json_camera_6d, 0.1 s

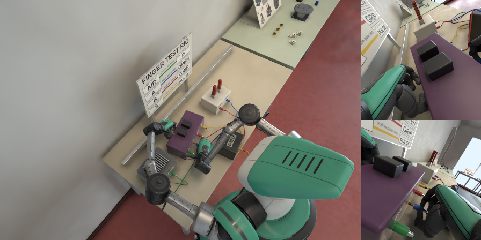R 110 145 1263, -11 11 99, 36 -92 14, 1, tips 19 34 106, 19 57 108, 7 45 63, -10 43 56, -22 42 51. L -47 79 1284, 20 57 79, -42 78 -46, 12, tips 17 -28 106, 17 -66 108, 7 -44 74, -10 -40 66, -21 -39 60. Base. Camera 1185, -5 -53 -85
{"right": {"position": [0.110, 0.145, 1.263], "rotation": [-0.926, -0.373, -0.066, 0.361, -0.922, 0.144], "gripper": 0.001, "thumb": [0.019, 0.034, 0.106], "index": [0.019, 0.057, 0.108], "middle": [0.007, 0.045, 0.063], "ring": [-0.010, 0.043, 0.056], "little": [-0.022, 0.042, 0.051]}, "left": {"position": [-0.047, 0.079, 1.284], "rotation": [0.884, 0.241, -0.401, -0.420, 0.784, -0.457], "gripper": 0.012, "thumb": [0.017, -0.028, 0.106], "index": [0.017, -0.066, 0.108], "middle": [0.007, -0.044, 0.074], "ring": [-0.010, -0.040, 0.066], "little": [-0.021, -0.039, 0.060]}, "base": [0.000, 0.000, 0.000]}

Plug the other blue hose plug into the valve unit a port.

{"right": {"position": [0.107, 0.144, 1.264], "rotation": [-0.925, -0.373, -0.067, 0.361, -0.921, 0.144], "gripper": 0.000, "thumb": [0.020, 0.047, 0.100], "index": [0.022, 0.045, 0.101], "middle": [0.007, 0.045, 0.063], "ring": [-0.010, 0.043, 0.056], "little": [-0.021, 0.041, 0.051]}, "left": {"position": [-0.047, 0.080, 1.284], "rotation": [0.884, 0.241, -0.401, -0.420, 0.784, -0.456], "gripper": 0.012, "thumb": [0.016, -0.028, 0.107], "index": [0.017, -0.066, 0.108], "middle": [0.007, -0.044, 0.074], "ring": [-0.010, -0.041, 0.065], "little": [-0.021, -0.039, 0.059]}, "base": [0.000, 0.000, 0.000]}
